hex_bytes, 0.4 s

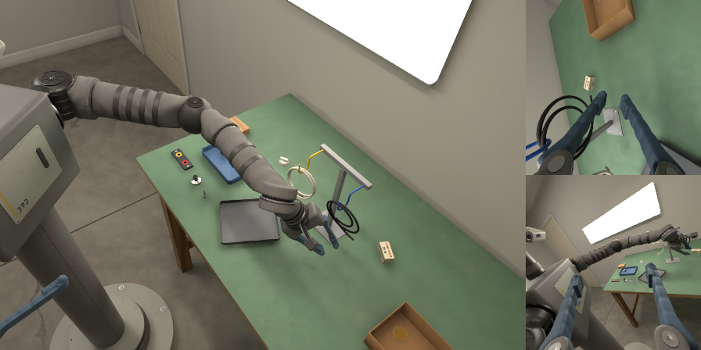R -379 591 324, 39 7 92, 87 29 -39, 124. L 202 896 558, 58 81 0, -81 57 -15, 27. Camera 1850, 2 74 67, 100 -3 0

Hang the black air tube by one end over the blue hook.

80080080080080080000082987878280080080073A
